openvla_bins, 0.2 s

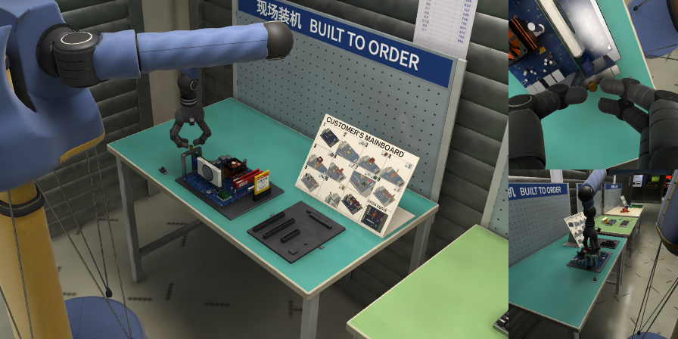R -243 -94 2317, -2 84 55, -99 7 -14, 14, tips 0 -19 159, 15 18 160, -15 18 160. Base. Camera 1309, 1 -84 -54

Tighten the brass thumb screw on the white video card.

126 129 127 128 65 87 25 128 128 128 128 128 128 128 128 128 128 128 128
